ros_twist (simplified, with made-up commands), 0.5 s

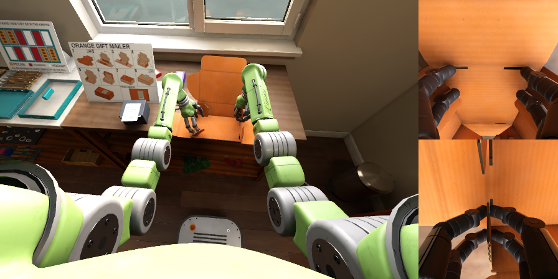R 635 -124 47, 0 0 -100, 5 100 0, 0, tips 18 -6 146, 18 8 146, -18 9 146, -18 -5 145. L 600 105 24, -3 -36 -93, 100 -7 -1, 85, tips 18 50 147, 18 -51 147, -18 -49 147, -18 50 147. Base. Head 4 59. Camera 96 5 698, 52 4 -86, 8 -100 0

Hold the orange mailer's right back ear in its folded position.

right_twist: {linear: {x: -0.026, y: 0.003, z: -0.031}, angular: {x: -0.02, y: -0.57, z: 0.00}}
right_gripper: {position: 0.000}
right_thumb: {thumb_x: 0.000, thumb_y: 0.000, thumb_z: 0.000}
right_index: {index_x: 0.000, index_y: 0.000, index_z: 0.000}
right_middle: {middle_x: 0.000, middle_y: 0.000, middle_z: 0.000}
right_ring: {ring_x: 0.000, ring_y: 0.000, ring_z: 0.000}
left_twist: {linear: {x: -0.001, y: 0.000, z: 0.000}, angular: {x: 0.00, y: 0.00, z: 0.00}}
left_gripper: {position: 0.070}
left_thumb: {thumb_x: 0.000, thumb_y: 0.000, thumb_z: 0.000}
left_index: {index_x: 0.000, index_y: 0.000, index_z: 0.000}
left_middle: {middle_x: 0.000, middle_y: -0.001, middle_z: -0.002}
left_ring: {ring_x: 0.000, ring_y: 0.000, ring_z: 0.000}
cmd_vel: {linear: {x: 0.000, y: 0.000}, angular: {z: 0.000}}
head: {pan: 0.00, tilt: 0.00}
